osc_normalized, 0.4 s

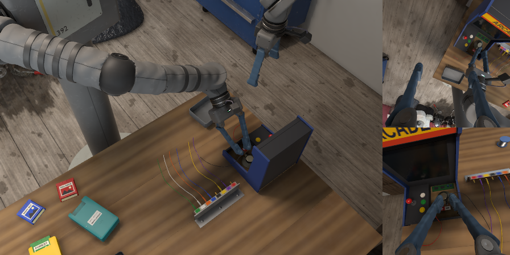R 620 156 61, 69 -15 -71, -21 -98 1, 16. L 547 324 248, 0 0 -100, 12 -99 0, 124. Camera 897 -408 1069, -37 42 -83, 75 66 0

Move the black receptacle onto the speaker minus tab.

[-0.293, 0.065, 0.199, -0.002, 0.000, 0.007, 0.52, 0.001, -0.001, -0.001, 0.000, 0.000, 0.000, -1.00]
